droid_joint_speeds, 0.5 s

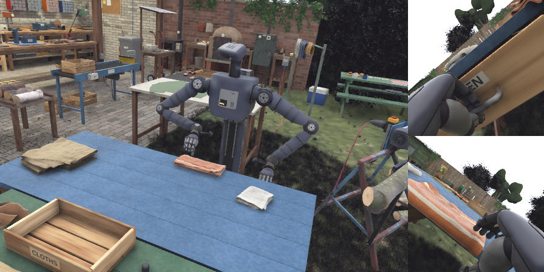R joints 16 53 -83 131 -60 -66 95, 381 -109 820, 64 17 -75, 72 19 66, 65, tips 15 7 125, 21 87 126, 4 87 125, -12 87 122, -27 87 110. L joints 4 71 -77 110 -70 -63 135, 370 342 707, 59 1 -81, -81 -1 -59, 0, tips 15 -36 123, 21 -51 124, 5 -51 124, -13 -53 122, -28 -52 109. Torso joints 671. Base. Camera 1913 585 1621, -86 -35 -38, -41 91 9

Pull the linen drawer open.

[0.00, 0.00, 0.00, 0.00, 0.00, 0.00, 0.00, 0.32, 0.000, 0.000, 0.000, 0.000, 0.000, 0.000, 0.000, 0.000, 0.000, 0.000, 0.000, 0.000, 0.000, 0.000, 0.000, -0.18, 0.04, -0.07, 0.06, -0.16, -0.20, 0.06, 1.00, 0.000, 0.000, 0.000, -0.001, -0.002, 0.002, -0.001, -0.002, 0.003, 0.000, 0.000, 0.000, 0.000, 0.000, 0.000, 0.000, 0.000, 0.000, 0.000]
